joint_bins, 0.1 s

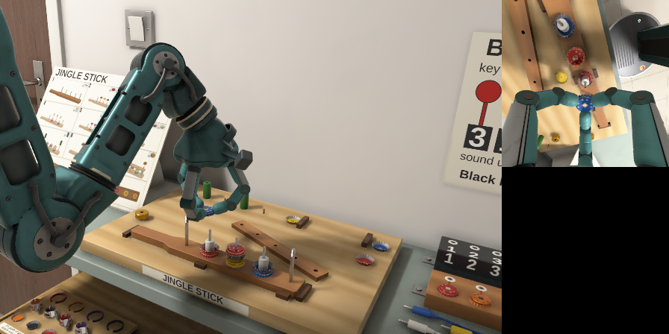R joints 7 6 133 -27 -105 -153, 392 -84 105, 0 0 -100, -66 75 0, 22, tips 0 -20 136, 16 9 136, -16 9 136. Torso joints 682. Base. Camera -133 -460 414, 82 46 -33, 50 -86 5

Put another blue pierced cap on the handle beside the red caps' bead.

128 128 128 128 129 128 12 128 128 128 128 128 128 128 128 128 128 128 128 128
